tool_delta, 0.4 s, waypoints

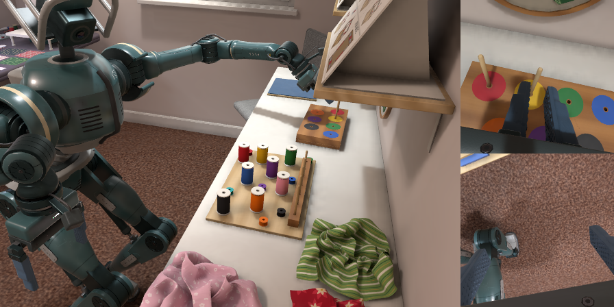R -296 511 491, 0 100 0, -37 0 -93, 110. L 344 468 1182, 72 64 -27, -34 0 -94, 17. Base. Camera 571, 1 50 86, 100 -3 0

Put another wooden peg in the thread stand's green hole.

R500500500 L500571444500500500507 B500500500
